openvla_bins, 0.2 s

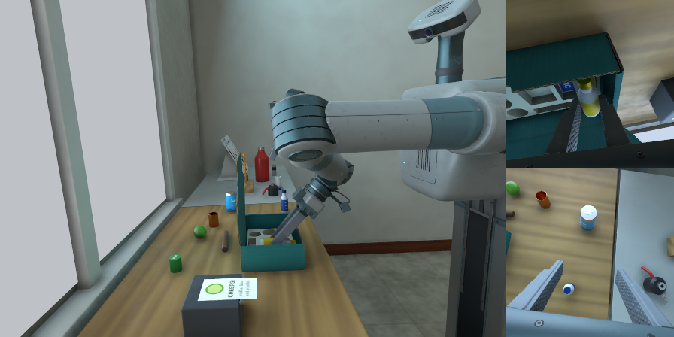R 84 -55 1304, -36 91 19, 5 -18 98, 86. L 66 201 854, -63 77 10, -1 12 -99, 29. Base. Camera 1248, -5 -98 -18

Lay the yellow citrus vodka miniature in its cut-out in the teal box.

128 128 128 128 128 128 171 128 131 128 128 128 128 46 128 128 128
